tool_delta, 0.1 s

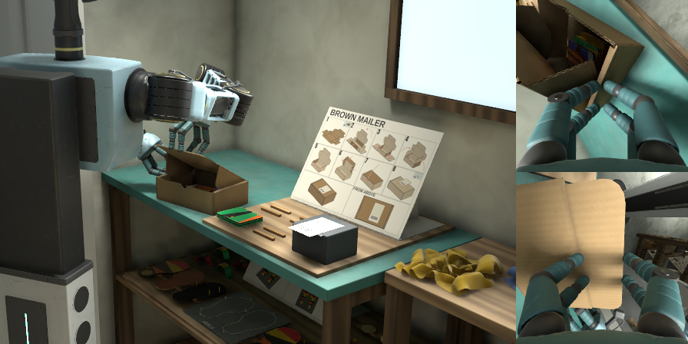R -198 539 2037, -30 90 -31, -62 -43 -66, 51, tips 18 -32 131, 19 35 131, -19 37 131, -19 -27 131. L -262 639 2164, 69 71 -17, -69 71 17, 4, tips 19 10 131, 19 -10 131, -19 -10 131, -19 10 131. Base. Camera 1561, 0 28 96, 100 -2 0

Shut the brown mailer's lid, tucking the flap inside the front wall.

R498494502500500500504t500494501i500498500m500495500r500493501 L500508507498500500496t500499500i500523489m500499500r500500500 B500500500
